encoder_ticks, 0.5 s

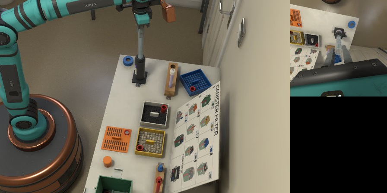R joints 2 3 80 0 97 -2, 678 -25 317, 0 0 -100, 0 100 0, 24. Camera 424 -1009 1294, 16 55 -82, 97 -24 3
2073,2080,2960,2045,3148,2023,24

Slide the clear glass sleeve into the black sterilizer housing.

2073,2069,3076,2046,3044,2023,16
